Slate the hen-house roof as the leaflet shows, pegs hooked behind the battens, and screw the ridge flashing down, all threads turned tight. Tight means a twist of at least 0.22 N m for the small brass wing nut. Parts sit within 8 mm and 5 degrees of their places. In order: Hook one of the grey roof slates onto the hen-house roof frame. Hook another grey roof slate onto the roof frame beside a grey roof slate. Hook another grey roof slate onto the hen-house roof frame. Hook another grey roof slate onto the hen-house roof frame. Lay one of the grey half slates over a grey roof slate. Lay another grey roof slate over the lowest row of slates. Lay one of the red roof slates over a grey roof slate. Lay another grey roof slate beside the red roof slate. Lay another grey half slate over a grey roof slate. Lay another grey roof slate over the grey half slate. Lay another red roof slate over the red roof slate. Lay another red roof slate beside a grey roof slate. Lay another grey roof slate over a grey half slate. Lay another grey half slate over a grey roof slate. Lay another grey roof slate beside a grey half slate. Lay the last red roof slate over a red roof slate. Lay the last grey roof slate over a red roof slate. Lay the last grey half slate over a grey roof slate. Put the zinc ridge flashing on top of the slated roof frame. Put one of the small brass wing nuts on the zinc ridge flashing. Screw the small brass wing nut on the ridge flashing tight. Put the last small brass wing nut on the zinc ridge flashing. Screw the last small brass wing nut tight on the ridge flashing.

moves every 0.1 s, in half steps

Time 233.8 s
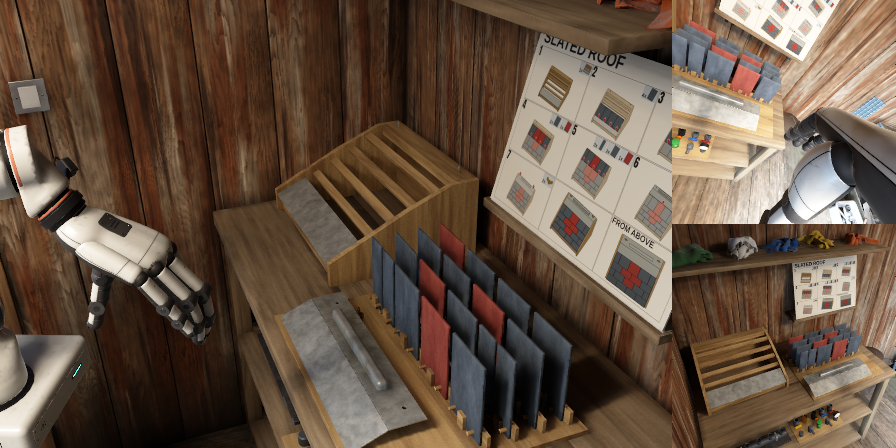C528 R428655468499600500600501493136t521485675i530648677m506649678r482650673l460647646e315596530

hold
hold
Ri501500500m501500500r500485502l500497502
Ri503500500m502500500r501441491l502469509
Ri503500500m503500500r502417458l509424494
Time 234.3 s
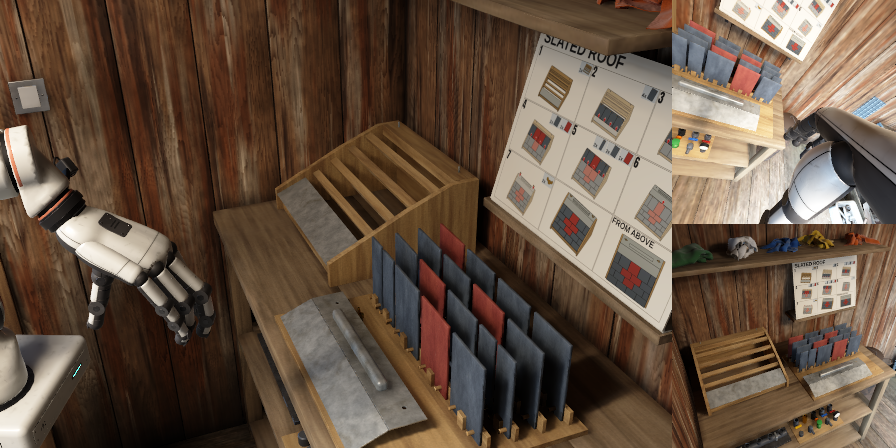C528 R428655468499600500600501493136t521485675i532648677m507649678r483606670l462625654e315596530

Rr503431425l510414454
Rr502469435l506447436
Rl501487452
Rr501500492l499502479
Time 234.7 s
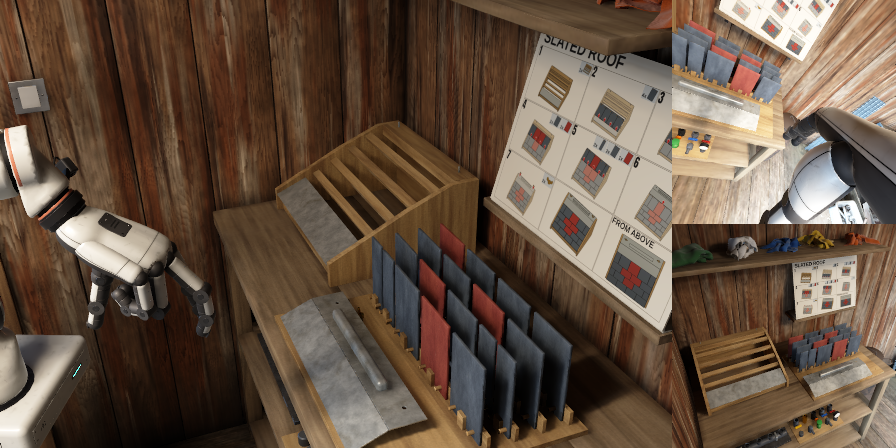C528 R428655468499600500600501493136t521484675i533648677m509649678r485557596l469555591e315596530

Rr501500497l501500495
Rl501500497 B504501500
Rl501500497 B514502500
Rl501501498 B528504500
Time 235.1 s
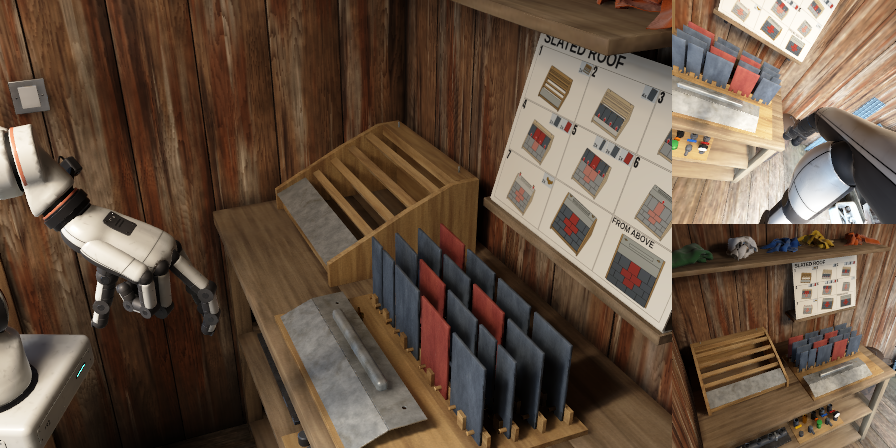C528 R431655468500600500600500493136t521484675i533648677m509649678r486557594l470555586e318596531

Rl501501499 B541507500
R506502501 B551509500
B557509500
B559509500
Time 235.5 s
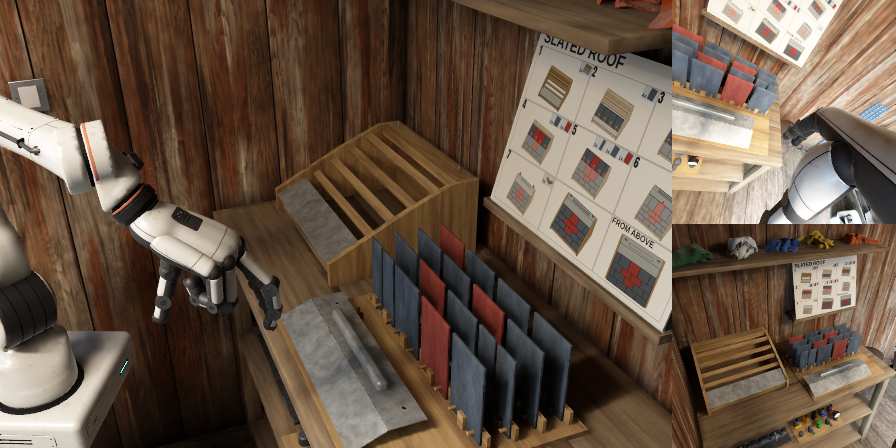C528 R456655471500600500600500493136t521484675i533648677m509649678r486557594l470556585e339596533

B557509499
B552509499
Ri501500500 B543507500
B532505500
